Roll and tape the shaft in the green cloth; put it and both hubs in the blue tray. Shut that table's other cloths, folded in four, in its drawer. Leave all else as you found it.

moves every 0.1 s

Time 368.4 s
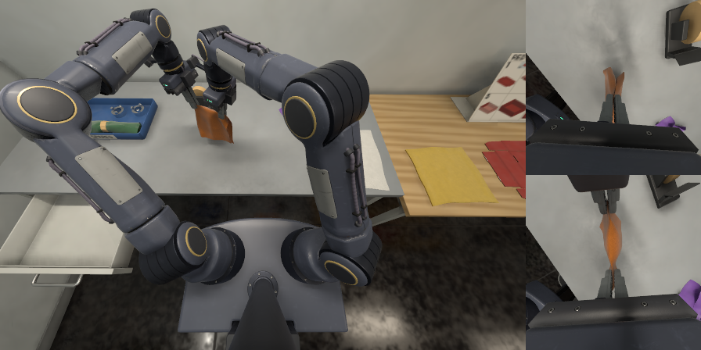C564 R468615360484598507541500591004e525545294 L442615372516598492541501591003e413556301 E500563

hold
hold
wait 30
B499503502
B497510507
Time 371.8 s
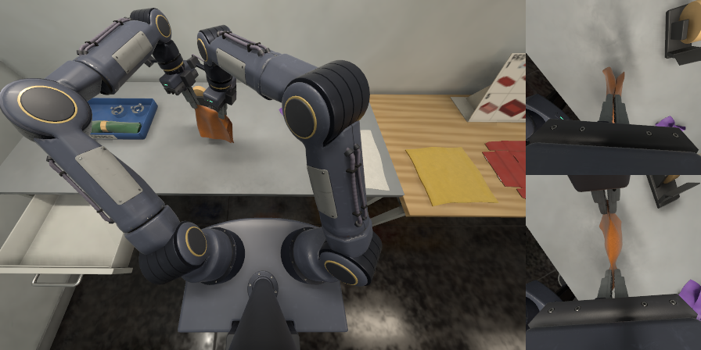C564 R468615360484598507541500591004e525545294 L442614372516598492541501591003e413556300 E500563

B493520513
B489529519
B486538525
B483546531
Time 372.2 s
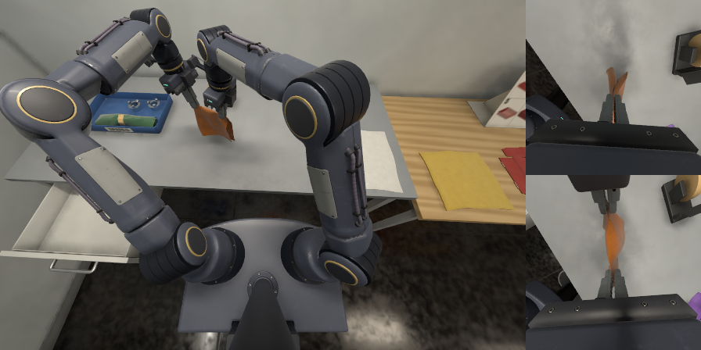C564 R468614360484598507541500591004e525544294 L442614372515598492541501591003e413556300 E500563

B480553535
L499500498 B478558539
B477561541
B475565544
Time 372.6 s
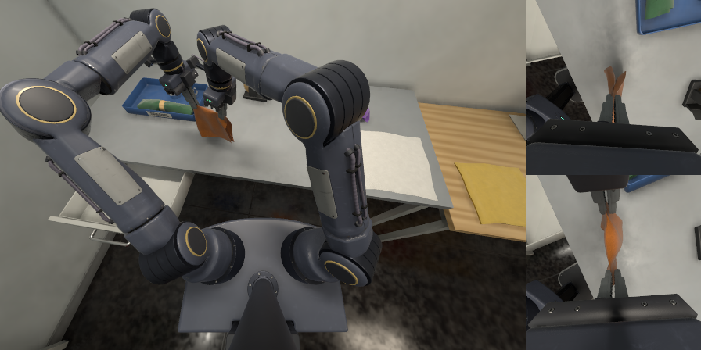C564 R468615360484598507541500591004e525545294 L442615372516598492541501591003e413556300 E500563

B474567545
B474566545
B475565544
B477562542
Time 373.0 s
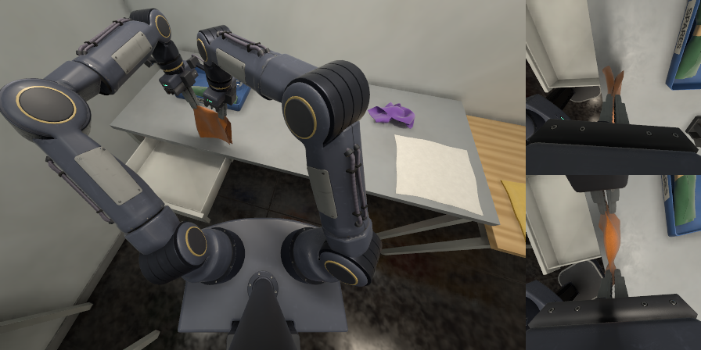C564 R468615360485599507541500591004e526545294 L443615372516598492542500591003e414556300 E500563

B478559540
B480552535
B482546531
B486539526
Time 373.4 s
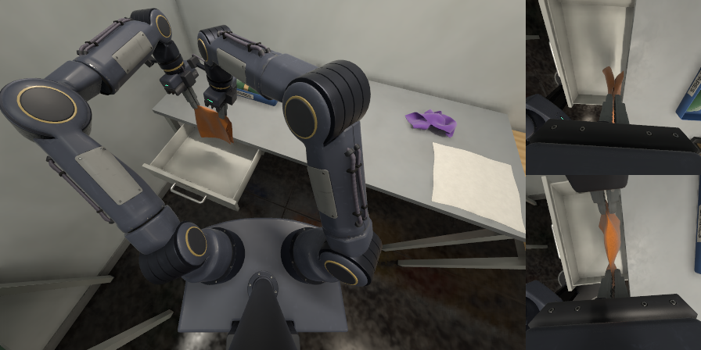C564 R468614360485599508542500591004e526544294 L443615372516598492542501591003e414556301 E500563

B490529520
B493520513
B496511507
hold
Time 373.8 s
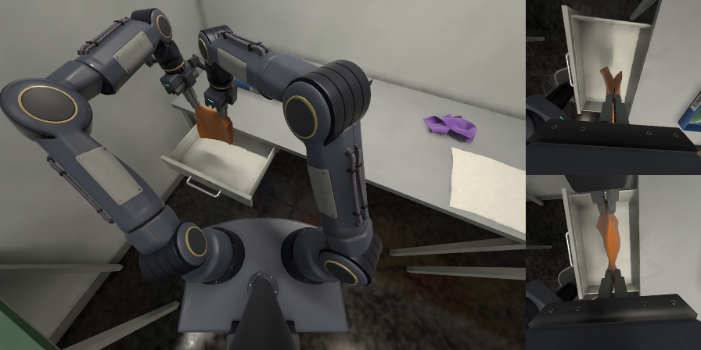C564 R469615361485599508542500591004e526545295 L443615372516598492542501591003e414556301 E500563

hold
hold
hold
hold
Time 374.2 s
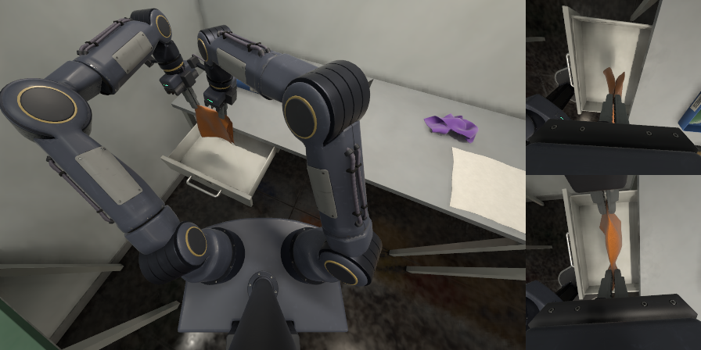C564 R468615360484598507542500591004e525545294 L443615372516598492542501591003e413556300 E500563

hold
hold
hold
hold
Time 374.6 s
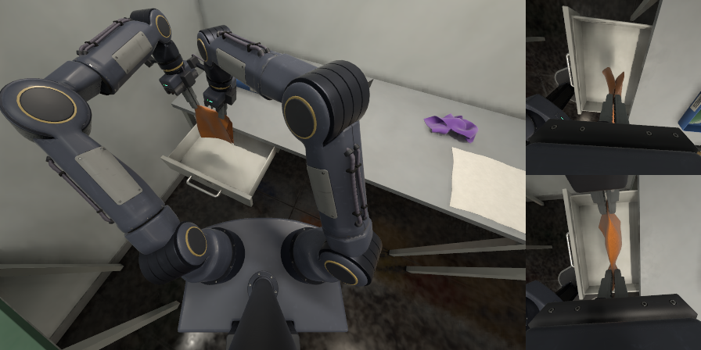C564 R468615360484598507542500591004e525545294 L443615372516598492542501591003e413556300 E500563

hold
hold
hold
hold
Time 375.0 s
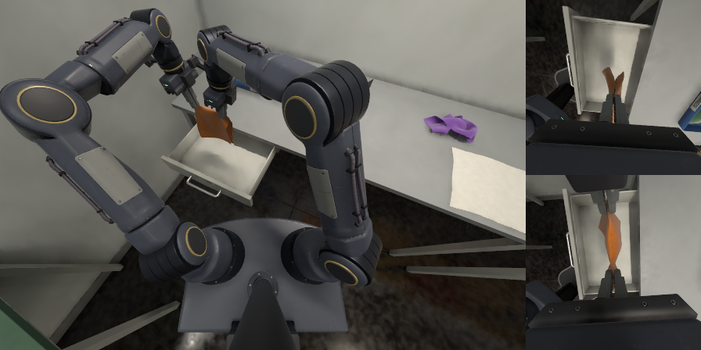C564 R468615360484598507542500591004e525545294 L443615372516598492542501591003e413556300 E500563

hold
hold
hold
hold
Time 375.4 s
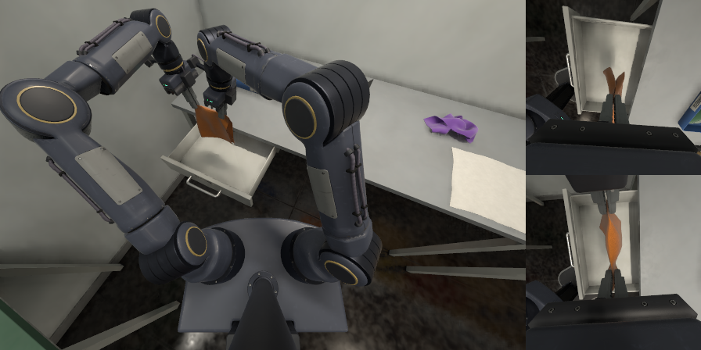C564 R468615360484598507542500591004e525545294 L443615372516598492542501591003e413556300 E500563

hold
hold
hold
hold
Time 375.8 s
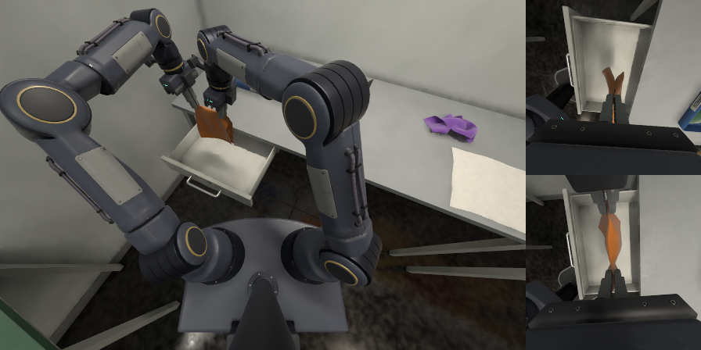C564 R468615360484598507542500591004e525545294 L443615372516598492542501591003e413556300 E500563

hold
hold
hold
hold
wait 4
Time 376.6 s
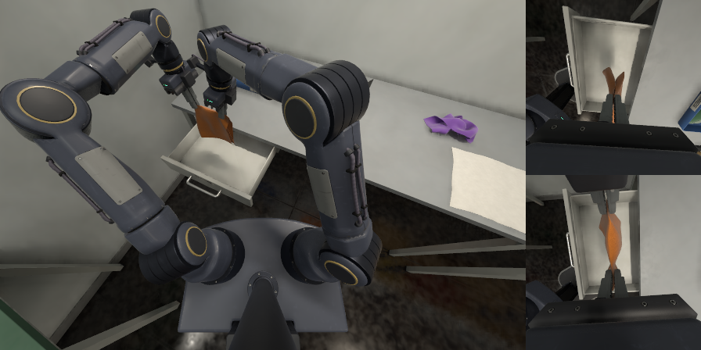C564 R468615360484598507542500591004e525545294 L443615372516598492542501591003e413556300 E500563

R499502501501500500500 L500502502501500500500
R498506505 L498506505502500499500
R495513511503500499500 L495513511503500499500
R493519517504500498500 L492519517504500498500
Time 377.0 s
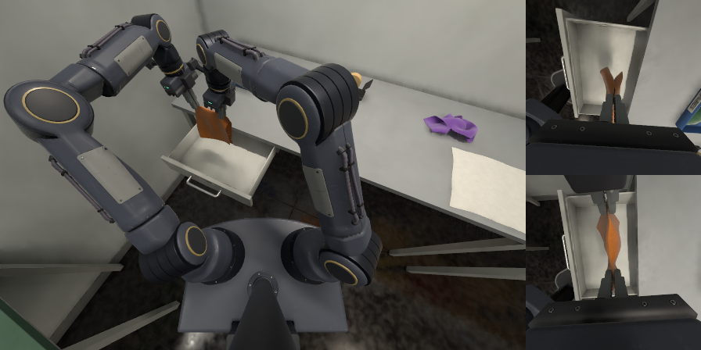C564 R466619364486598510542497591004e523547296 L441619376517598495542498591003e413558302 E500563

R491523520505500498500 L491523520505500498500
R491525522505500498500 L490524522506500498500
R490525522505500498500 L491525522506500498500
R491525521506500498500 L491525522506500498500
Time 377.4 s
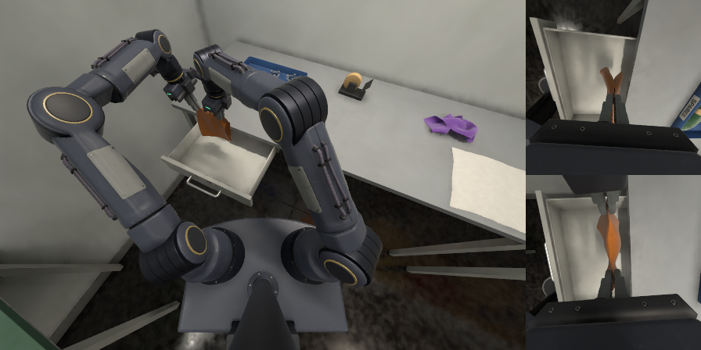C564 R462629373489598516542490590004e516555301 L436629385520598502542489590003e411564306 E500563

R494525518506500498500 L493524519506500498500
R497523515505500498500 L497522515505500498500
R499523512505500498500 L500523512505500498500
R500523510505500498500 L500524510505500498500
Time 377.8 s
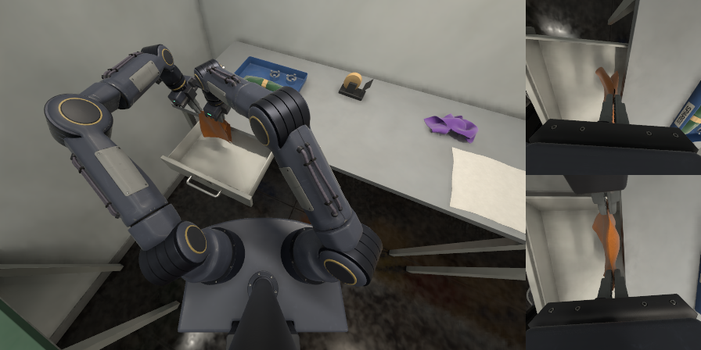C564 R460640379492597523541482589004e511562305 L435640391523597509542482589003e409570309 E500563

R501524508504500498500 L500524508505500498500
R500523505504500499500 L500523505504500498500
R499521500504500499500 L499521499503500499500
R497519493 L497519492502500499500
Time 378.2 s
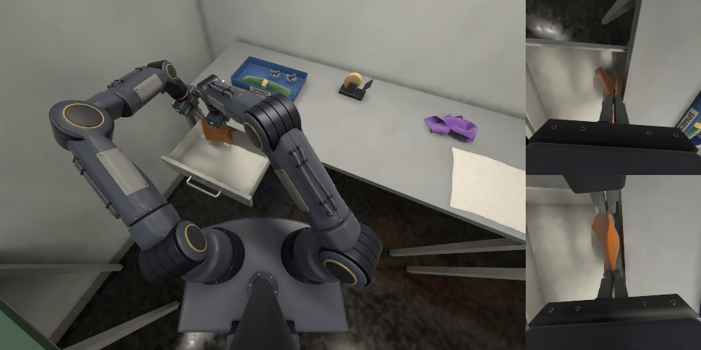C564 R460649381494596528541477588004e508566305 L434649393525596513541477588003e406574310 E500563

R494515485 L494515485
R492513479 L492513480
R491510476 L491509477
R490510475 L490509475
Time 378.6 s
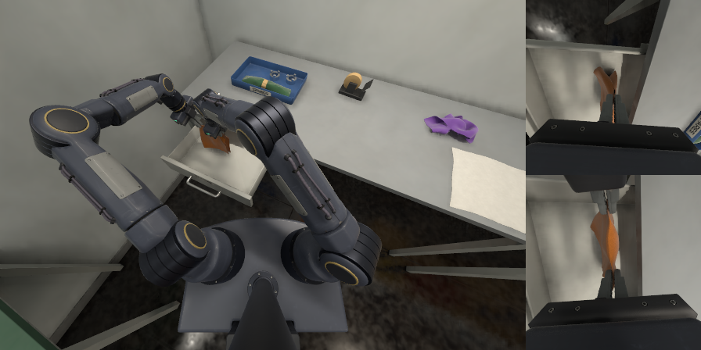C564 R456655373494596529541476588004e505565302 L431655385526596514541476588003e401573305 E500563

R490508476 L490508476e487498485
R491508477499500501500 L490508477499500501500
R493506482 L493506482
R495503488 L496503488499500500500
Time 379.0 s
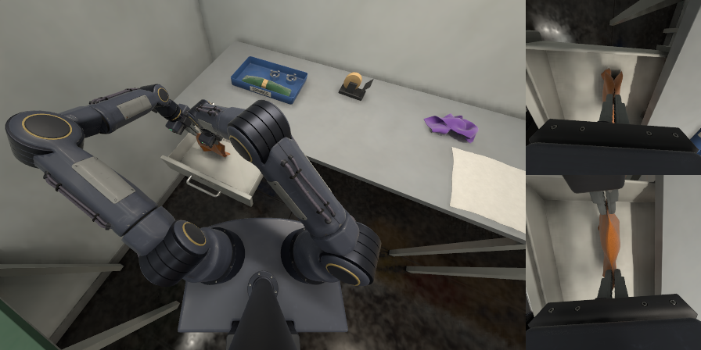C564 R452658365493596528541477588004e502564298 L427658377525596513541477588003e397571299 E500563

R498502493 L498502494
L499500497
hold
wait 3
R500498500
